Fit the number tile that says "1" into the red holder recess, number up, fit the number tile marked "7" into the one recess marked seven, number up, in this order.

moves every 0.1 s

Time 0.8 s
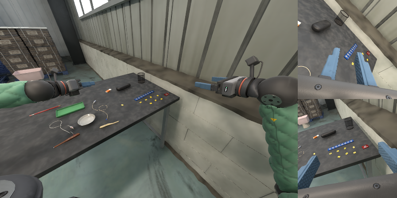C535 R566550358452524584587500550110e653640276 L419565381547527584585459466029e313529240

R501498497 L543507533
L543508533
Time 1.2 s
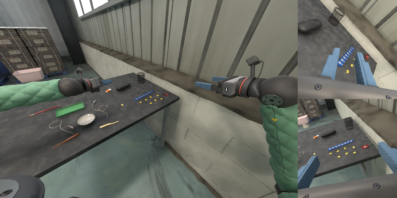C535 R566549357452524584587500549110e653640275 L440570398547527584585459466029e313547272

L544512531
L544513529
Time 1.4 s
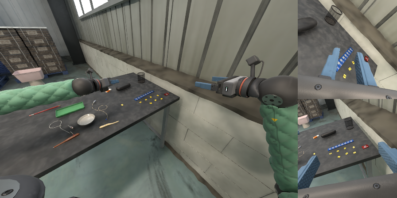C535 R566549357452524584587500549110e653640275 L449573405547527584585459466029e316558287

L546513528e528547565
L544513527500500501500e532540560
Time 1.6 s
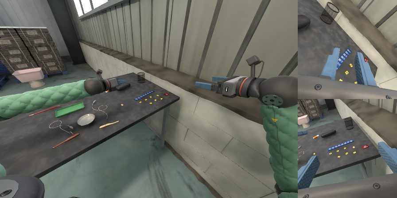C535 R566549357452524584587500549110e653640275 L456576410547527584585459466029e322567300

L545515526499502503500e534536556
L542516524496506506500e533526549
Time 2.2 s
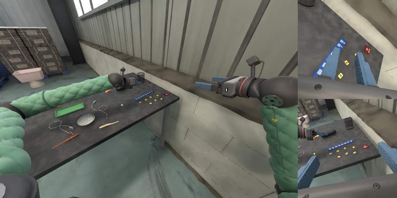C535 R566549356452524584587500549110e653640275 L484588427555547569583471453029e341578330

L537517517493513513500
L537518515493513513500
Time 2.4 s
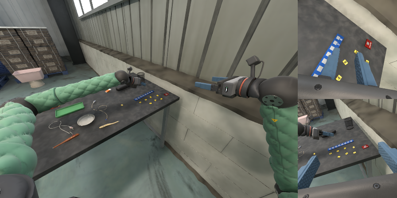C535 R566549356452524584587500549110e653640275 L492592430557556560581476446029e348578338

L536518514494513513500
L537520513495513514500
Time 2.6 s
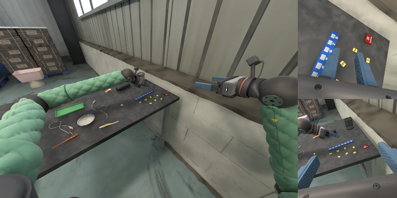C535 R566549356452524584587500549110e652640275 L500597434556564552577482439029e356578345

L536521512496512514500
L536523511496512515500
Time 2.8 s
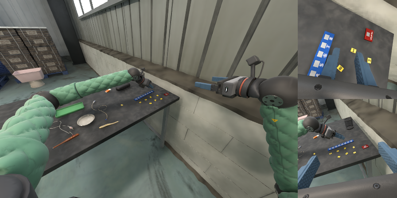C535 R566549356452524584587500549110e652640275 L507602437554572545573488433029e365578352

L534525509496512515500
L531525506497512513500
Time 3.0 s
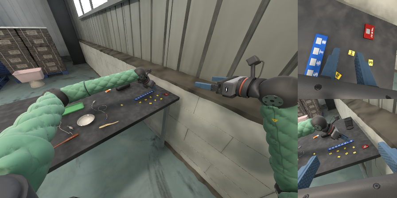C535 R566549356452524584587500549110e652640275 L515608439549579537567493426029e374577359

L525524502498511512500
L516519499499508509500
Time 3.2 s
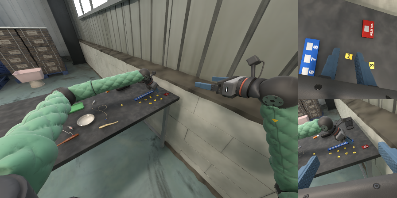C535 R566549356452524584587500549110e652640275 L519613439545583533562497421029e381578362

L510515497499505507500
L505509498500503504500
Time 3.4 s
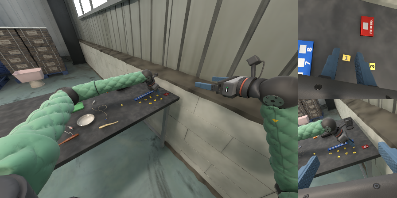C535 R566549356452524584587500549110e652640275 L521616439543585531560499420029e384578364

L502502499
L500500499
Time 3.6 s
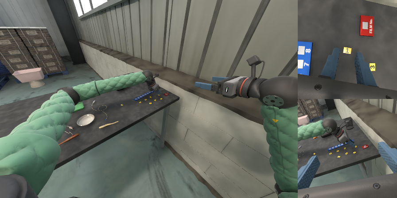C535 R566549356452524584587500549110e652640275 L521617439542585531559500419029e385578365

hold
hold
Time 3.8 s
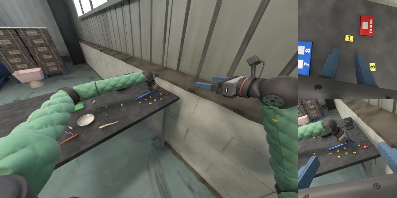C535 R566549356452524584587500549110e652640275 L521617439543585531559500419029e385578365

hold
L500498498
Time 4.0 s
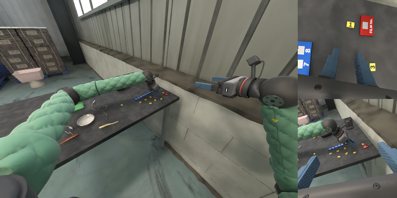C535 R566549356452524584587500550110e652640275 L521617439543585531559500419029e385578365

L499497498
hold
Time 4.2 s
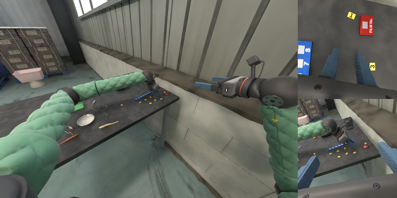C535 R566549356452524584587500550110e652640275 L521617439542585531559500419029e385578365

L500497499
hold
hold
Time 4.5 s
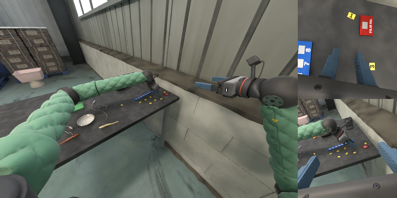C535 R566549356452524584587500550110e652640275 L521616439543585531559500419029e385578365

R500500510498504499460 L488492493500499501500e494495498
R498503523496509498460 L475486487500497501500
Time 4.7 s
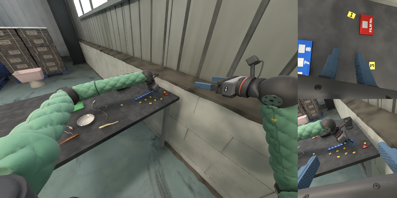C535 R566550358454525585588500547104e651639276 L519615438542585531559500419029e383577364

R495505535494513497460 L461485482500496500500
R495507542493516497460 L453489478499495500500
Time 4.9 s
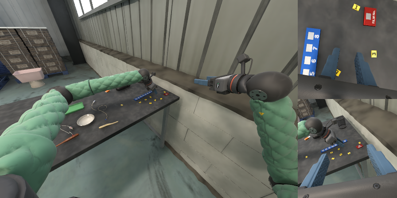C535 R565551365462529588592500539064e649636283 L512612434541585532562501421029e376575360

R495509545492518497465 L448491477499494501500
R495510544491518498500 L449494476499495501500
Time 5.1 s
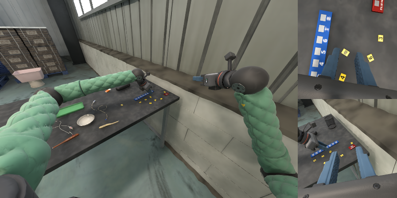C535 R564553375475535590596500527029e645633292 L501611429539586534565500424029e367574354

R495511544491518498500 L450496475499495501500
R494513543491518498500e492472531 L450498475499495501500e462493469
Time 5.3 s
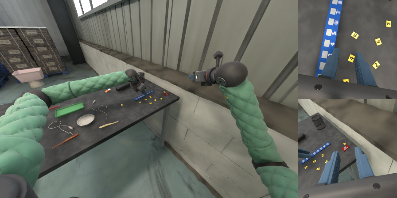C535 R563556385487542590599500514029e640629300 L490610424537586535568500427029e358573347

R494515543491518499500e508455527 L449499475499494501500
R495516541492518500500e512448525 L450500475499494500500
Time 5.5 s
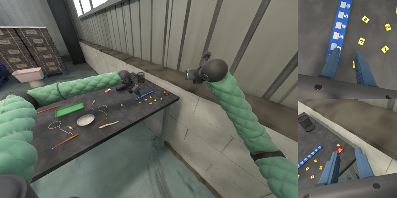C535 R561559395499548588600500501029e642620306 L479610418535586536571500430029e349570339

R495518541491518501500e507447526 L450503475499495500500
R494519541491517502500e500447527 L450505476499495501500
